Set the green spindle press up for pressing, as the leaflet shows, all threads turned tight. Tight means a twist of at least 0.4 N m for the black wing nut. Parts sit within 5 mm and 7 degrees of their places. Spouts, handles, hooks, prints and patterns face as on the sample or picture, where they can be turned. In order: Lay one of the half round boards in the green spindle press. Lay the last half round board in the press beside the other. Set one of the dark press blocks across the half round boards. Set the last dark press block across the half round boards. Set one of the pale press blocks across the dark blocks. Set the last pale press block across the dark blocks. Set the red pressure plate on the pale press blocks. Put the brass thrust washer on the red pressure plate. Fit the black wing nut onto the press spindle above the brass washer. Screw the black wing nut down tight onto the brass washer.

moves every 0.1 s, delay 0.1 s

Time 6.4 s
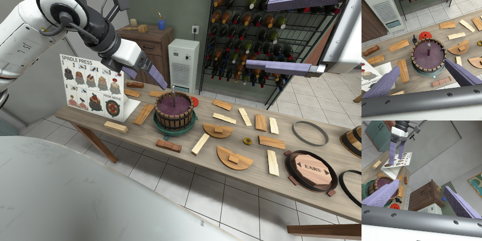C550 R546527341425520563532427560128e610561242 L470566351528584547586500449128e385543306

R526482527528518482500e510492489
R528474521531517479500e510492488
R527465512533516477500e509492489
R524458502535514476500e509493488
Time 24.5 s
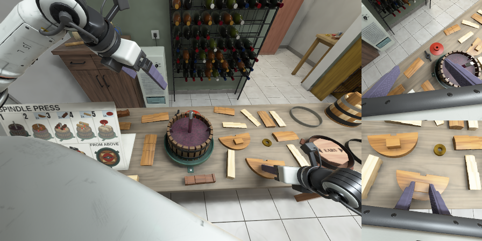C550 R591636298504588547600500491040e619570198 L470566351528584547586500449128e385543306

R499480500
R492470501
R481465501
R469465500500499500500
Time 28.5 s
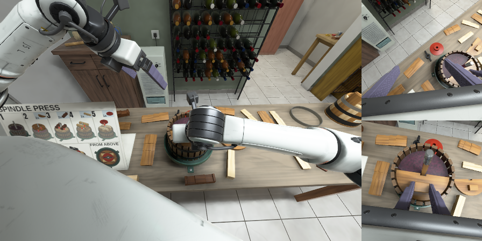C550 R508607317498588547600500504040e582552268 L470566351528584547586500449128e385543306

R500501500500500500514
hold
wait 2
R500499500
R500491498
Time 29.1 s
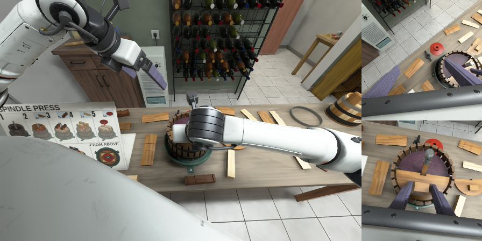C550 R508607317498588547600500504054e582552268 L470566351528584547586500449128e385543306

R501482495500501500500
R504474493500503500500
R509470494499505500500
R519478500497510501500
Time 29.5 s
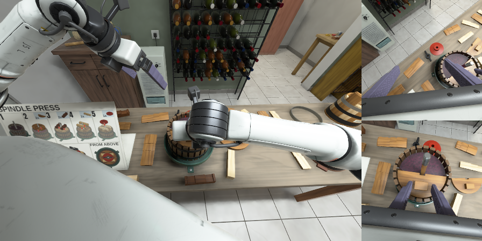C550 R509600315499588547600500502054e583549269 L470566351528584547586500449128e385543306

R528487507495516501500
R532492510495519501500
R531493509496519501500
R530495509497518501500e508491497
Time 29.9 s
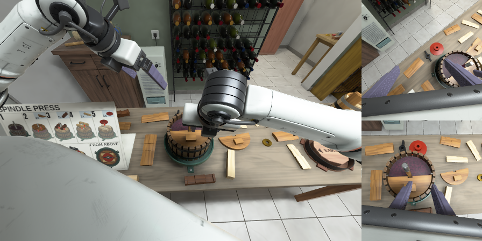C550 R519593317507591541598501481054e585546268 L470566351528584547586500449128e385543306

R530498509497518500496e509484497
R529502508498519499500e506486498
R527505508499519499500e503489499
R526509508499519499500e501490500
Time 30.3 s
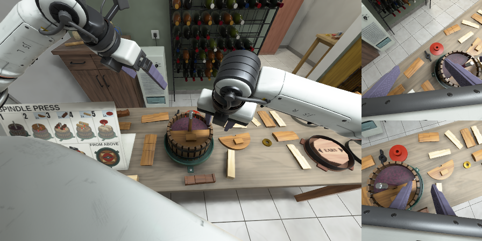C550 R533592321517593534589501454054e589541267 L470566351528584547586500449128e385543306

R525513507499519499500e502497499
R523517506500518498500
R523521506500518498500
R522523506501518498500
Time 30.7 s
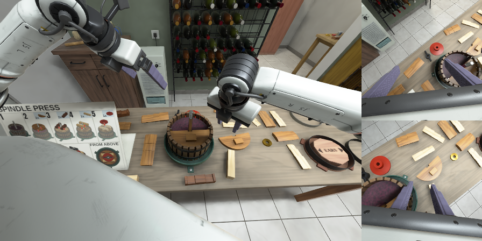C550 R544598324527593526572498431050e589539266 L470566351528584547586500449128e385543306

R522524506501519497500
R521523506502519497500
R521524505503518496500
R522523506503518496500
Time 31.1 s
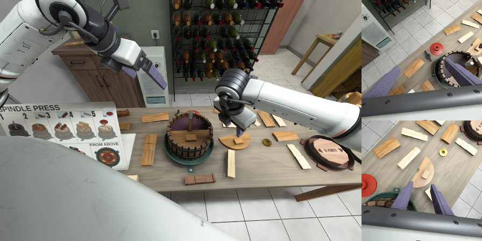C550 R553608326537591518549497413050e587545267 L470566351528584547586500449128e386543306

R522524506503517496500
R520527505503515496500
R518530504503512497500
R513527504502507498500
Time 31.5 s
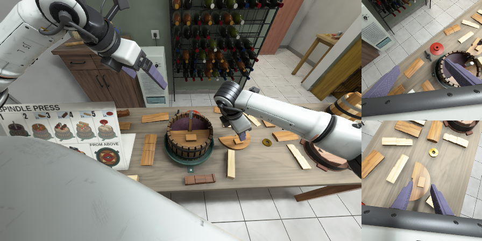C550 R563619329547588511525499403050e583551268 L470566351528584547586500449128e385543306

R508521502
R503511501
hold
hold
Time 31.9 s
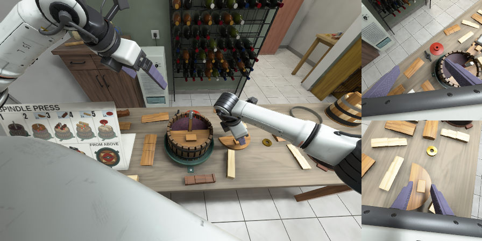C550 R567628330549587509518500402050e582555268 L470566351528584547586500449128e385543306

R501505500
R503510501
R504514501
R504514501
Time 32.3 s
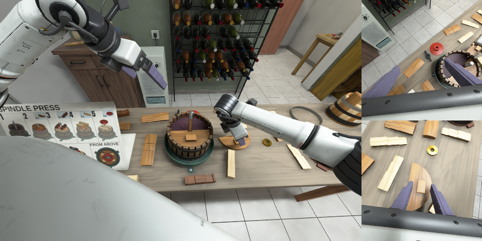C550 R568631330549587509519500402050e582556267 L470566351528584547586500449128e385543306

R503512501
R502509500
R501505500
R501502500
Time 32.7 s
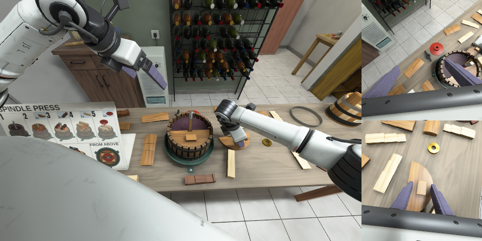C550 R569636330549587509519500402050e581559267 L470566351528584547586500449128e385543306

hold
R500500500500500500460
R500500500500500500460
R500500500500500500460
hold
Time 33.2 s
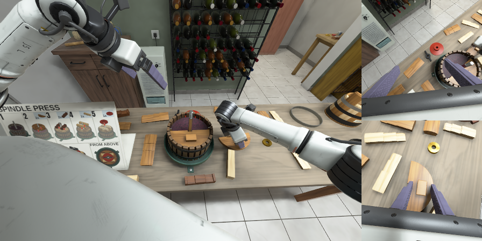C550 R569636330549587509519500402050e581559267 L470566351528584547586500449128e385543306

R500499500500500500460
R500499500500500500474
hold
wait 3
R500500500
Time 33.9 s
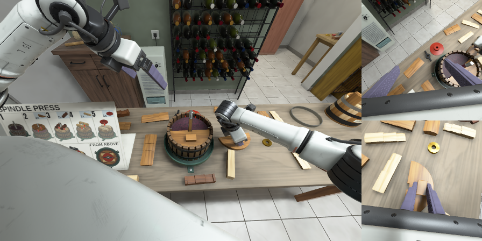C550 R569636330549587509519500402026e581559267 L470566351528584547586500449128e385543306

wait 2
R500491500
R500480501
R498471502498497501500
R497469503496493502500
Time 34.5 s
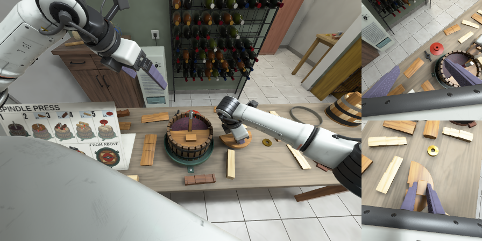C550 R569631330548587509519500402026e582557267 L470566351528584547586500449128e385543306

R495473505493488503500
R494480508492485504500
R493483509492484504500
R493483508492484504500
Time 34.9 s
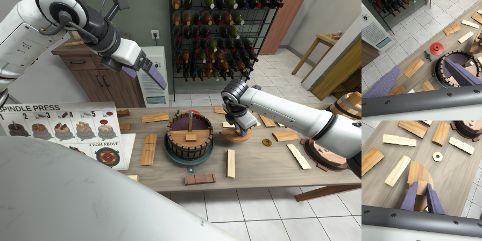C550 R567620333542590509538491408026e584550268 L470566351528584547586500449128e385543306

R493483508493484505500
R494484508493484505500
R494483508494483504500
R493483508494483504500
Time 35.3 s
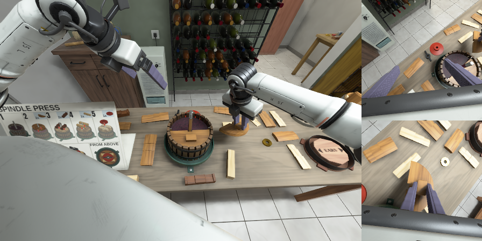C550 R564613337533594508560485422026e583545269 L470566351528584547586500449128e385543306

R493483508494483505500
R493483508494483505500
R493483508495483505500
R493483508496483505500
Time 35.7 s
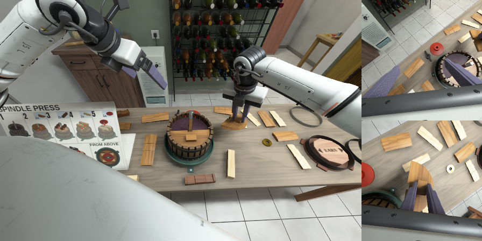C550 R561605340524597507580484442026e582541270 L470566351528584547586500449128e385543306

R493484508496482505500
R493484508496482504500
R491485507497483504500
R490486506497483505500
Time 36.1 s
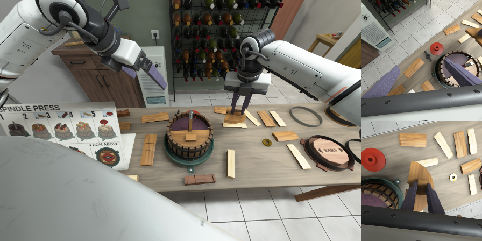C550 R558598344515599506593487466026e579537271 L470566351528584547586500449128e385543306

R489487505497482505500
R488489505498482505500
R486491504499482505500
R485492504499482505500
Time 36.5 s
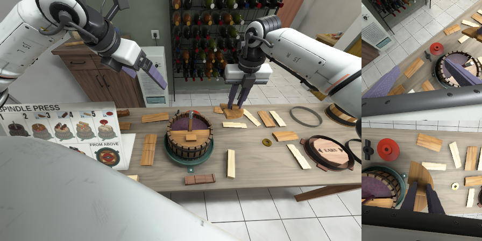C550 R553593346506600505600494493026e576534273 L470566351528584547586500449128e385543306

R484494503499482505500
R483495502499482505500
R481496502500482506500
R481497501500483506500
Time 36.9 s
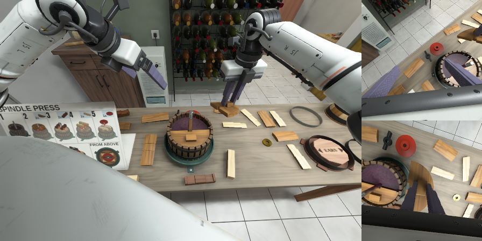C550 R545590347497600504598502521026e572533274 L470566351528584547586500449128e385543306

R479499500500483505500
R479500501501482505500
R478500500502482506500
R479500500502483506500
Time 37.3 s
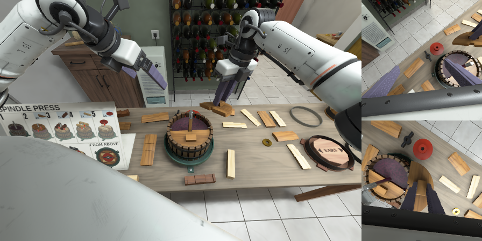C550 R536590348487599503588510546026e568533275 L470566351528584547586500449128e386543306

R479499500502483506500
R478499500502482506500
R478500500503482506500
R479500500504483506500
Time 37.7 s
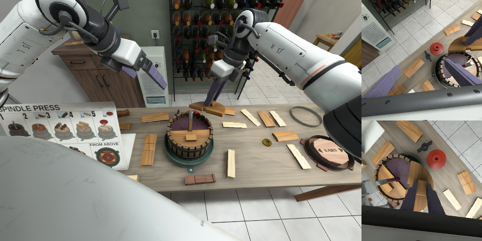C550 R527590348478598502571515569026e565534276 L470566351528584547586500449128e386543306

R479499500504483506500
R479499500504483506500
R480500499505484506500
R481501498505484506500
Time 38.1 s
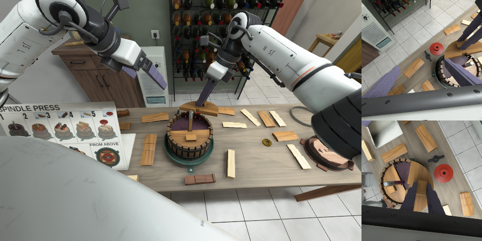C550 R517590348469595501549516586026e562536276 L470566351528584547586500449128e386543306

R484503497505483506500
R485505495506483506500
R487506493507484506500
R490507491506484506500
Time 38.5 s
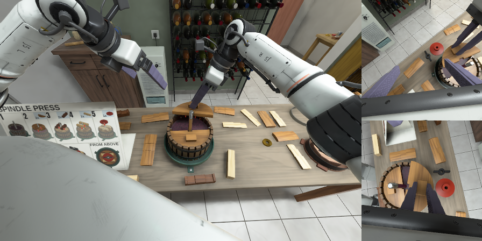C550 R510591346460592500525510596026e562539276 L470566351528584547586500449128e386543306

R492508490506484507500
R493509490506485506500
R495508492505489505500
R497506493504493503500
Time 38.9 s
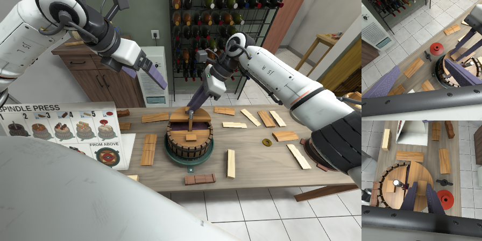C550 R506595342452588499501502600026e568545275 L470566351528584547586500449128e385543306

R499503496502496502500
hold
R500500500
hold
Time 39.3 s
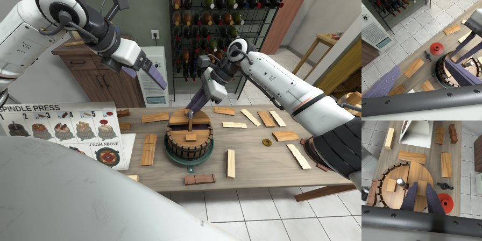C550 R506596341450587499496499600026e570548274 L470566351528584547586500449128e385543306

hold
R501502499
R501504498499501499500
R501508498
R500511499
